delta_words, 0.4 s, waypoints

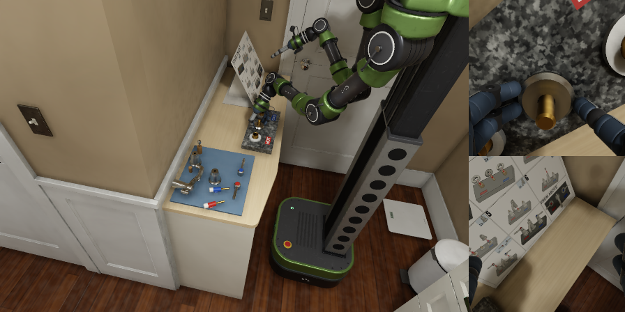R 299 702 1466, -34 77 55, 85 0 52, 126, tips 0 -75 146, 12 74 147, -12 74 147. L 169 939 1158, 1 100 1, -81 1 -59, 50, tips 0 34 145, 12 -33 147, -12 -32 146. Base. Camera 988, 3 71 70, 100 -5 0

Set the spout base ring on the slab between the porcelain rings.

R right 0 tipaway 0i500500500m500500500 L right 0 open 10t500505500i500495500m500495500 B500500500
